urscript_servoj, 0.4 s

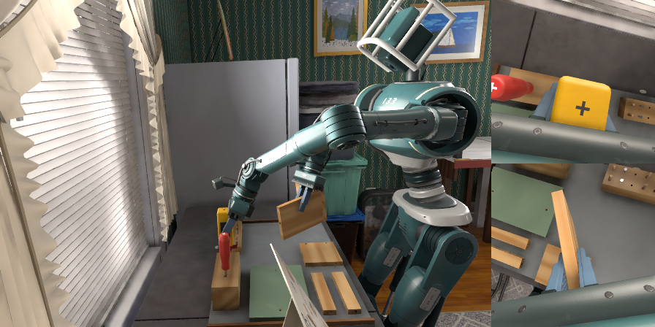R joints 59 27 -83 123 -139 85 -119, 381 -8 921, 37 23 -90, 50 -86 -1, 15. L joints 96 25 -123 79 72 -46 66, 627 156 916, 48 0 -88, -1 -100 0, 42. Torso joints 445. Base. Camera 555 1122 1351, 0 -97 -23, -100 1 -4
servoj([1.0270, 0.4768, -1.4419, 2.1434, -2.4338, 1.4876, -2.0797]) # right
rq_move(221) # right
servoj([1.6707, 0.4363, -2.1425, 1.3731, 1.2629, -0.8034, 1.1594]) # left
rq_move(158) # left
set_torso([0.445])
set_base([0.000, 0.000, 0.0000])

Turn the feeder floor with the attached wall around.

servoj([1.0291, 0.4747, -1.4411, 2.1429, -2.4295, 1.4926, -2.0803]) # right
rq_move(255) # right
servoj([1.6543, 0.4313, -2.1428, 1.3604, 1.2519, -0.7949, 1.1628]) # left
rq_move(102) # left
